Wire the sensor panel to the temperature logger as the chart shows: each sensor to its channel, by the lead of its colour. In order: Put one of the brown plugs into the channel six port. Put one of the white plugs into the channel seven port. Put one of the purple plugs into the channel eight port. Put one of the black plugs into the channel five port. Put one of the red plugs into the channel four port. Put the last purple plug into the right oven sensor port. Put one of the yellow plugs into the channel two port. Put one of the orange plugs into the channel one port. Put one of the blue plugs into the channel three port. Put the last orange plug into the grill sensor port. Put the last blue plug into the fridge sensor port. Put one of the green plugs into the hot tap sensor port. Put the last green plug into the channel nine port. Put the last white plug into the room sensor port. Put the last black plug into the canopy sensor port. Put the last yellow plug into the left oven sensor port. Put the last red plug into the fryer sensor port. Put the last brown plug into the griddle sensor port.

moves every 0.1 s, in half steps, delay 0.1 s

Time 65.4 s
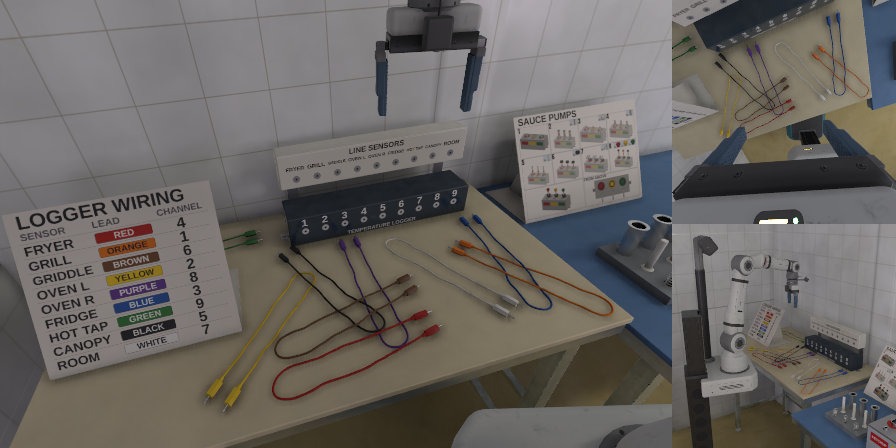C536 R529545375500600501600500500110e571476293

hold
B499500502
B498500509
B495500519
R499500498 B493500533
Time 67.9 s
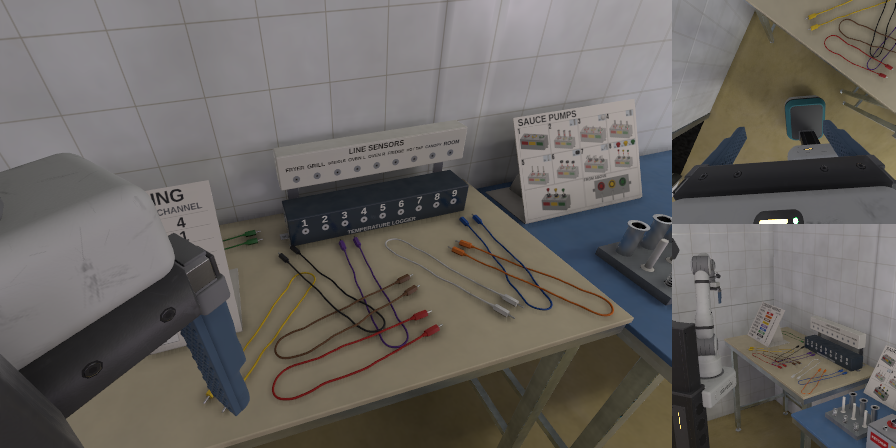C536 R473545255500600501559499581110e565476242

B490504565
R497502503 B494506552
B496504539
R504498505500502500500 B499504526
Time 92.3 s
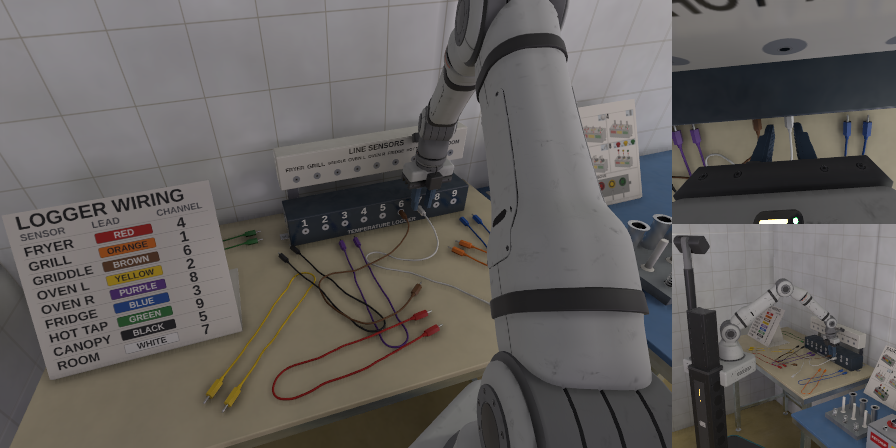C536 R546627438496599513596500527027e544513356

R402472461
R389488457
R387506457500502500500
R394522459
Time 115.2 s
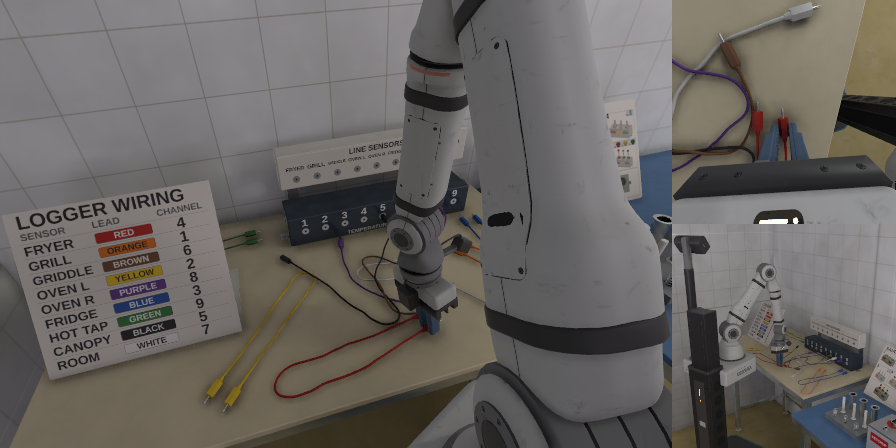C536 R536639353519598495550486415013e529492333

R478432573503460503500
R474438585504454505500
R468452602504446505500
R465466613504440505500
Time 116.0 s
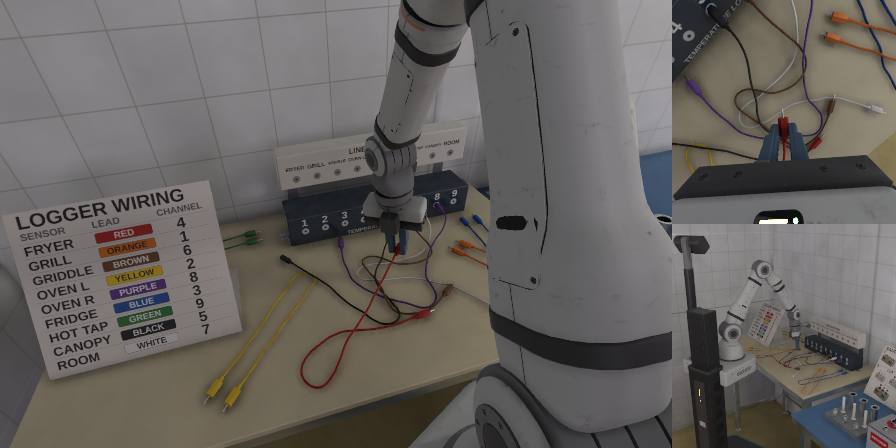C536 R524621390511599510593493465013e528490329

R463526614502440506500
R468536602502444506500
R474544579502454506500
R480546558500464506500
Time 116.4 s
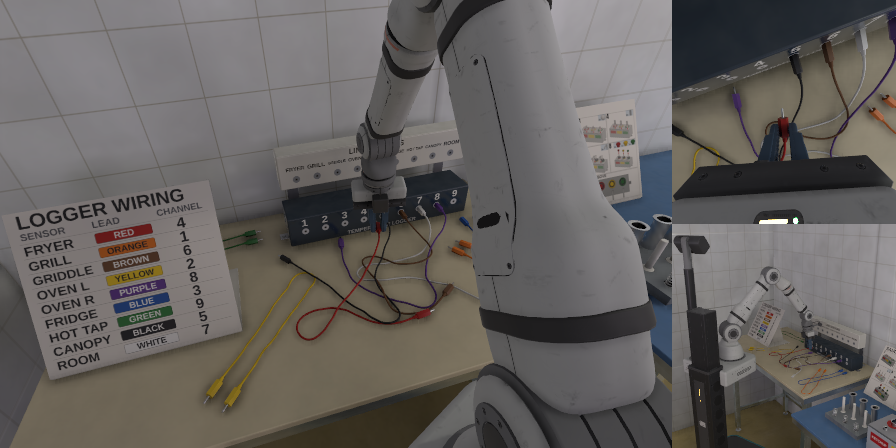C536 R516625413502599513600497507013e527500343

R486540538501478504500
R492528523501488502500
R497514509
hold
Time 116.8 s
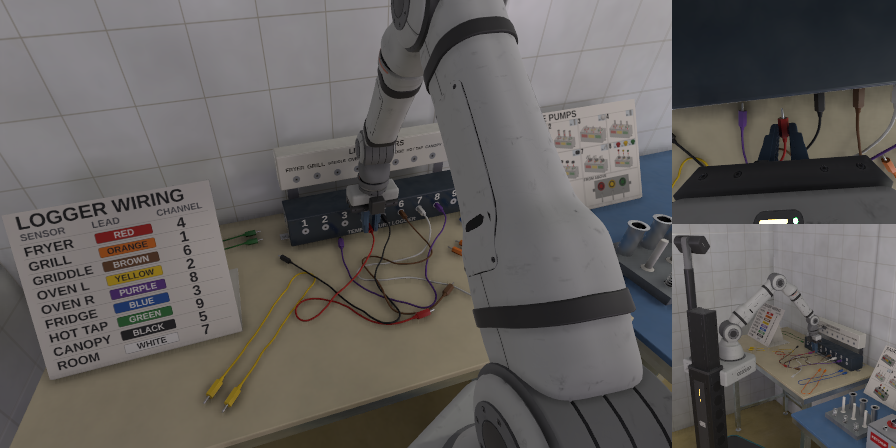C536 R513633422497599513597500525013e526509351

hold
hold
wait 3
R502500506500498500500
R500498513
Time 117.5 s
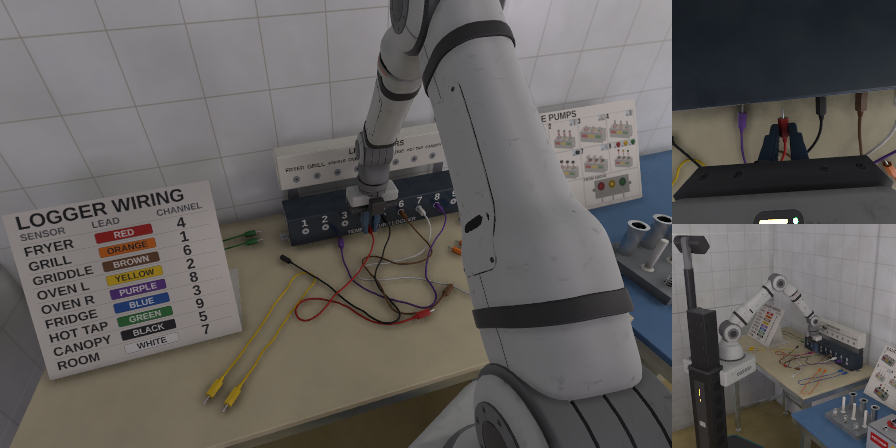C536 R512634423497599513597500526013e526509352

R498498515
R496498514
R498500513
R498500513
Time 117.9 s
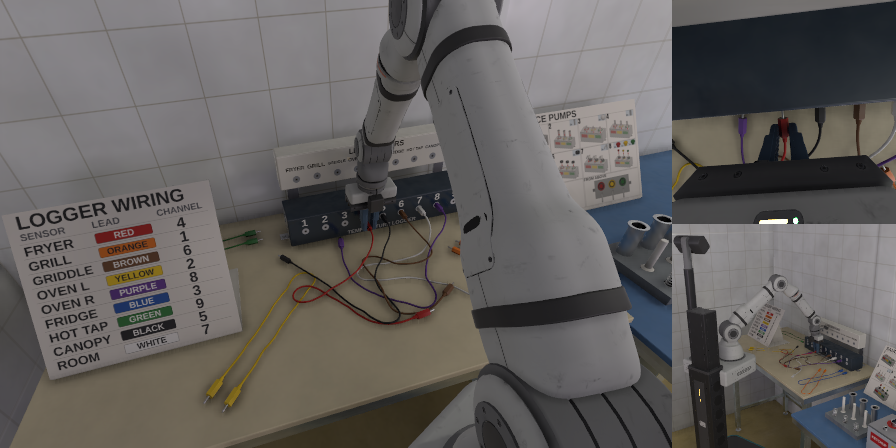C536 R512634426497599513596500526013e526511353

R496500516
R495500516
R496500520
R496500520
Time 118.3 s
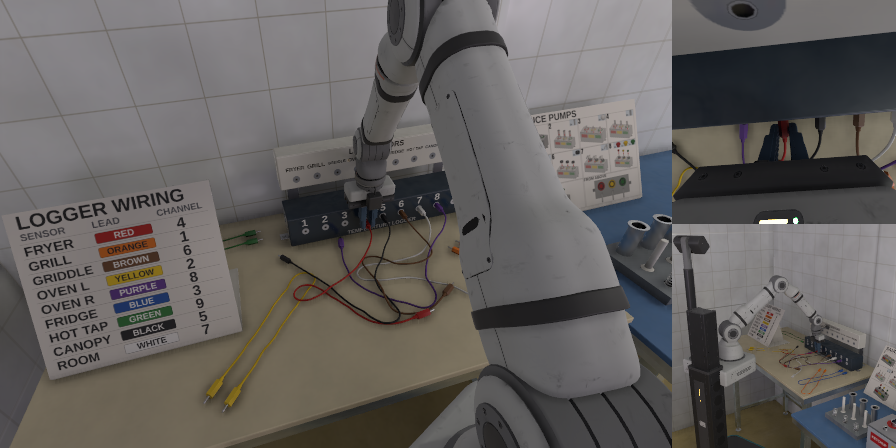C536 R511634428497599512596500526013e525513354

R496500520
R494502523
hold
R498500513
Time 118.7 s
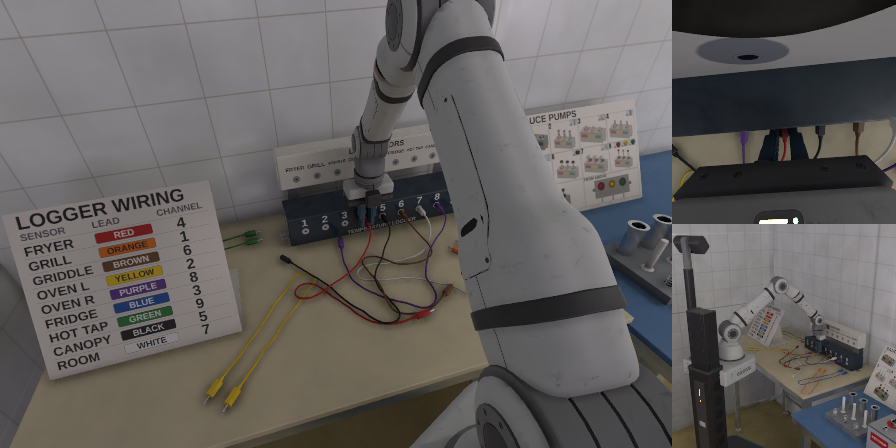C536 R511634430497599511596500526013e525514355

R498500509
R501500502
R500500500
R501500498
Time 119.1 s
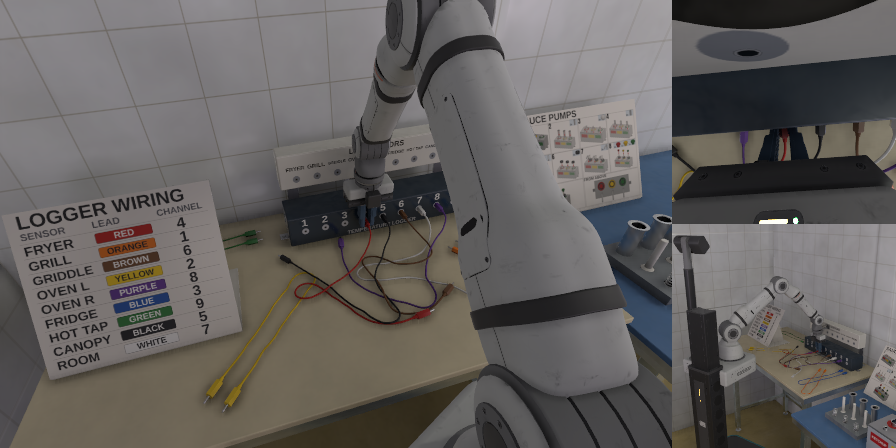C536 R511634430497599512596500526013e525514355

hold
hold
hold
R501500496500500500514
hold
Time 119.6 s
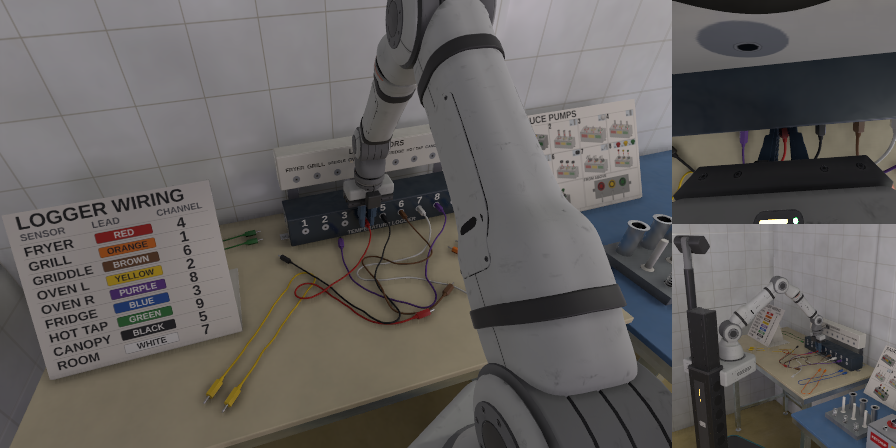C536 R511634430496599513596500526013e525513355

hold
R500498500
R499490498
R500472494
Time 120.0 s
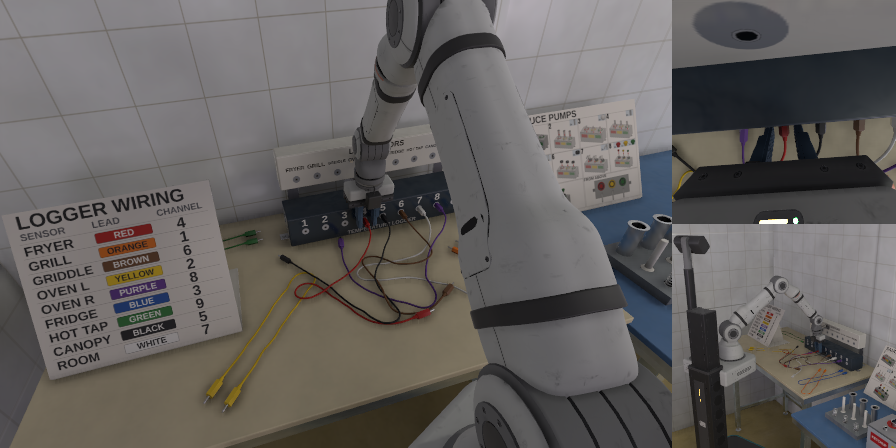C536 R511634429496599513596500526027e525513355

R497458489500502500500
R485452486500506500500
R472458483500510500500
R463470480500512500500
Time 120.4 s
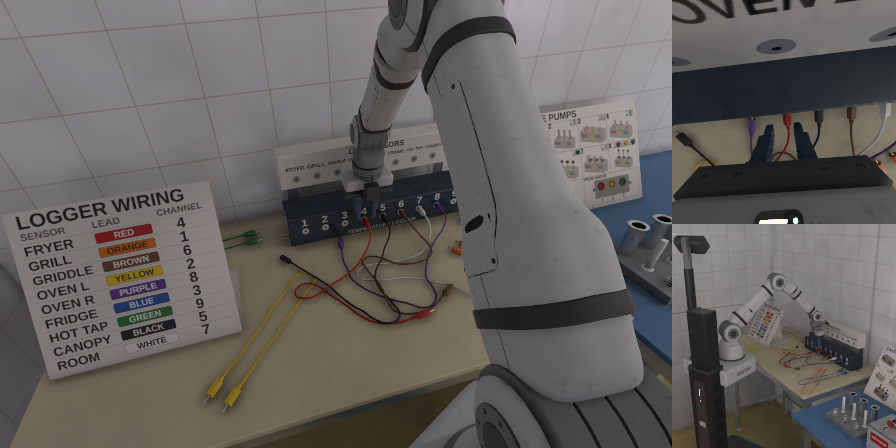C536 R509626427497599513597500524027e525508351

R458488479500514500500
R454508480500514500500
R454526480500512500500
R457540482500512500500
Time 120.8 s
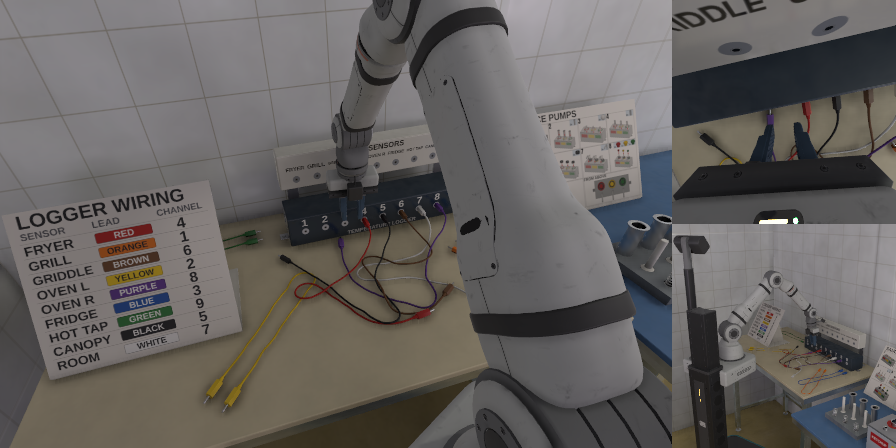C536 R500624423498599514599500514027e521505347

R466542485500510500500
R481536491
R493522496
hold
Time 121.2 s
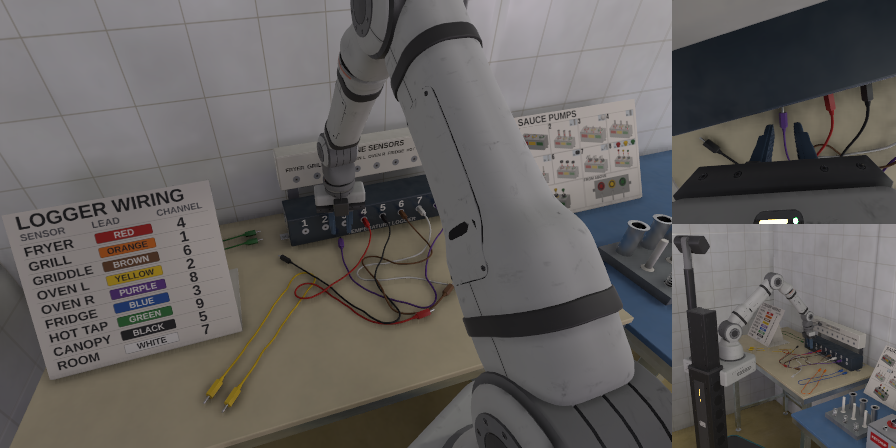C536 R494632420499599514600500509027e516509349

hold
hold
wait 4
R498514501500504500500
R498528501
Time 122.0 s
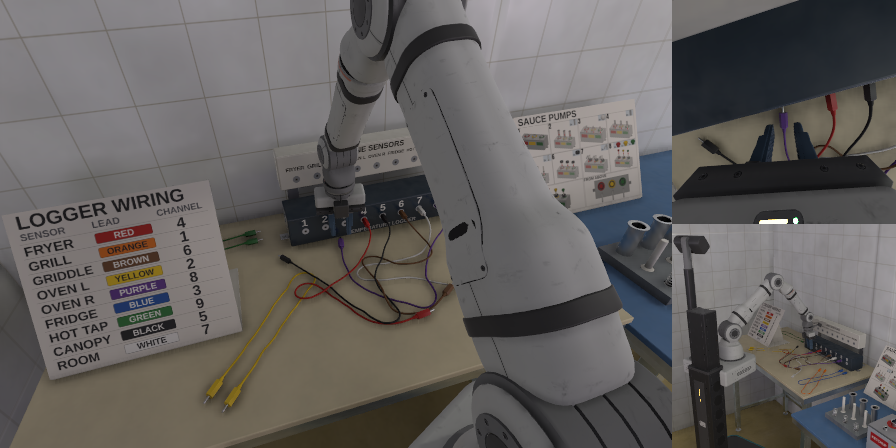C536 R495633420499599514600500509027e516509349

R498540501500504500500
R500540500
R501536498500502500500
R500524500
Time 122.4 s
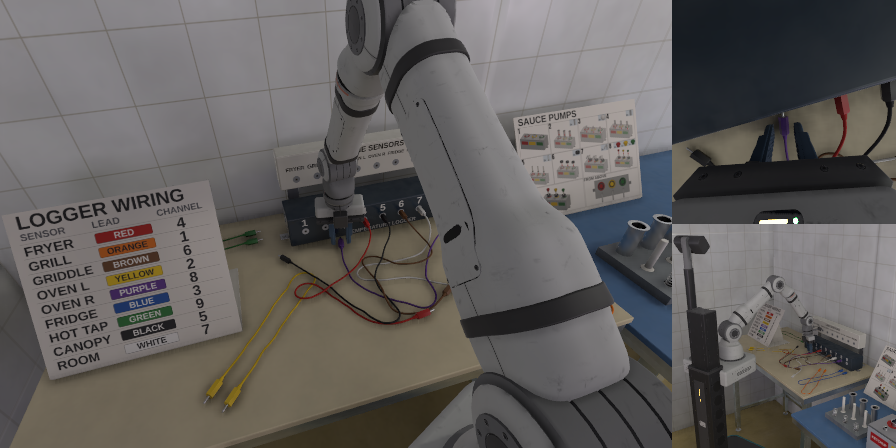C536 R494641420499599514600500507027e514514352

R500512500
hold
hold
R500500500500500500473
R500500500
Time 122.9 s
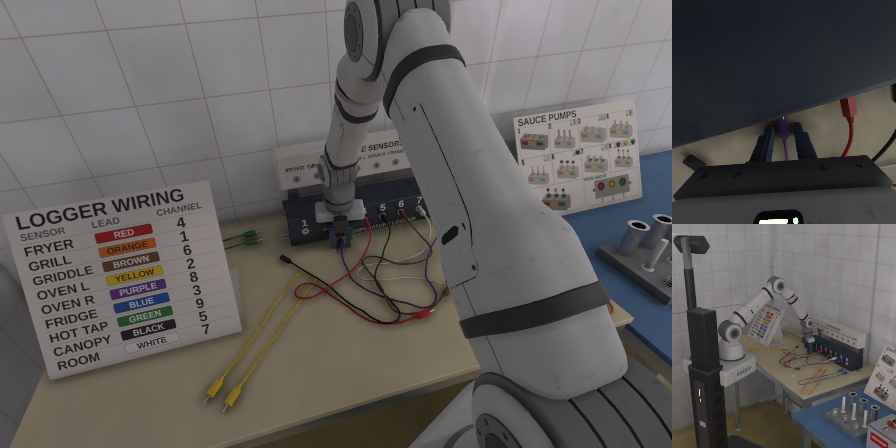C536 R494643420499599514600500506027e514516354

hold
hold
hold
hold
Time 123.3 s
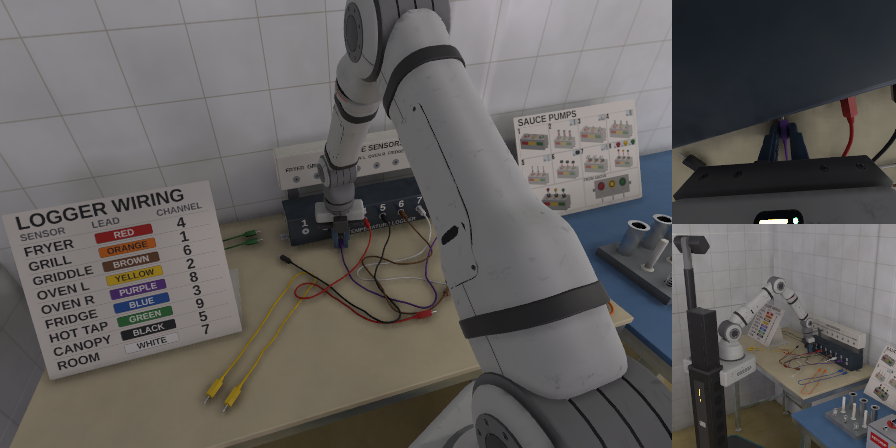C536 R494643420499599514600500506014e514516354

hold
hold
hold
R504480499
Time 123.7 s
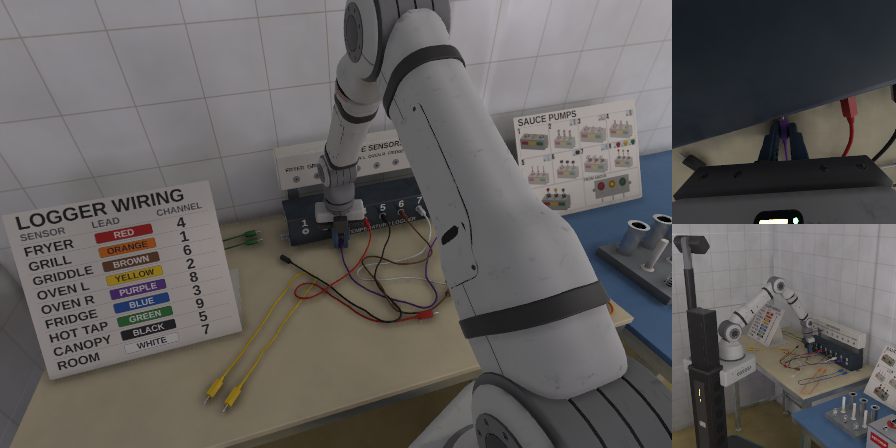C536 R494643420499599514600500506014e514516354

R512458498500498500500
R529436500500496500500
R545426503498492501500
R558414514498488501500
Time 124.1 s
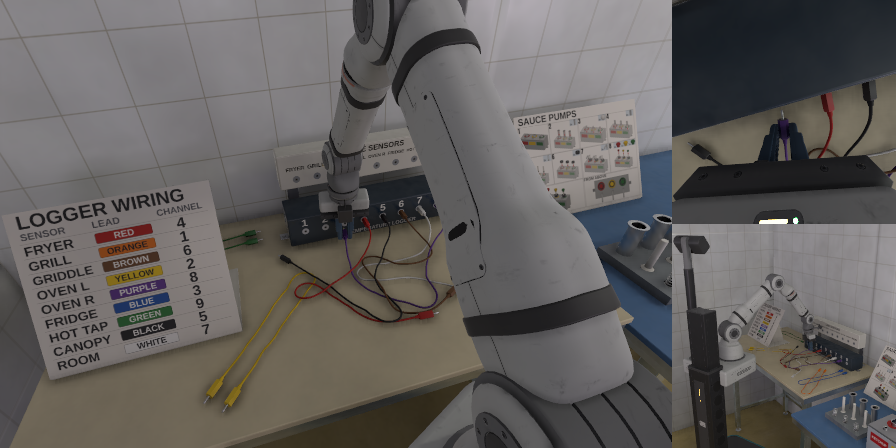C536 R498634420499599514600500508014e516511351

R566406526498486499500
R568404538498486499500
R565410547498486501500
R557422552500488500500
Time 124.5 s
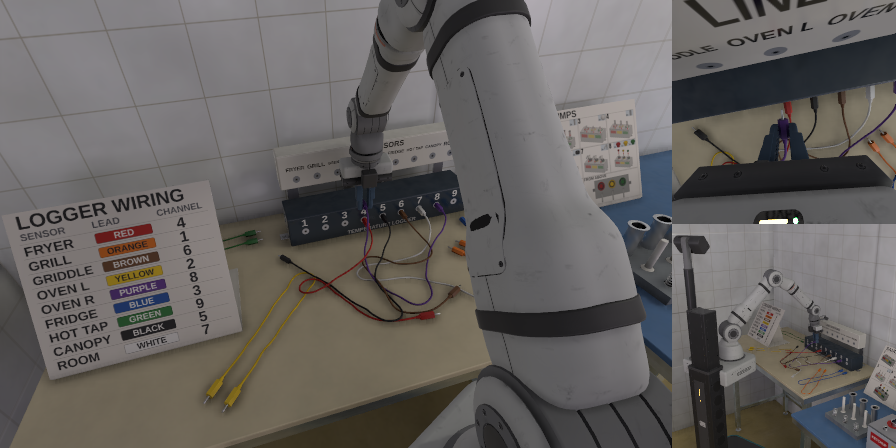C536 R511615426498599512598500518014e525503346

R550434548500490500500
R538452541500492500500
R527472534500494500500
R514494525
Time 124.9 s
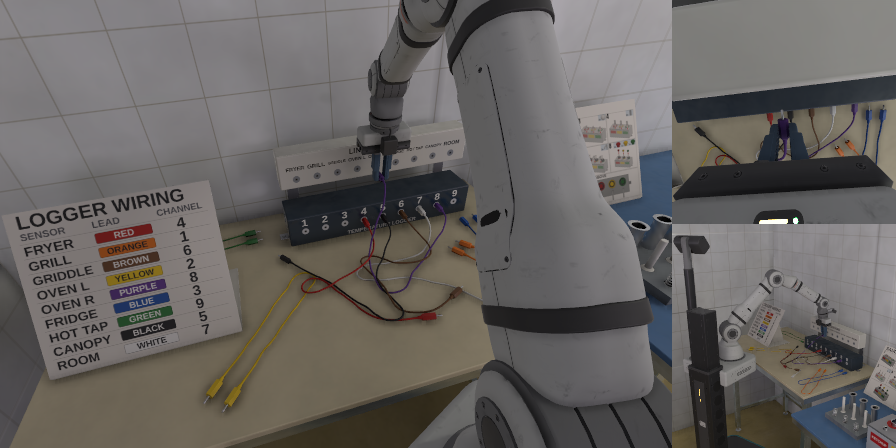C536 R521603435497599512597500524014e531502346

R506508519502498499500
R501510510
hold
hold
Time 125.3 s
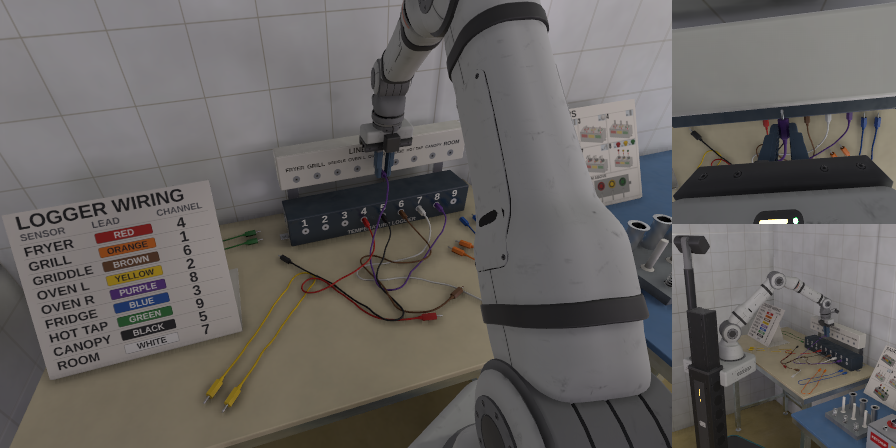C536 R522604439497599512597500526014e532505348

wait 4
R502498506
R502498512
R498498515
R496498514
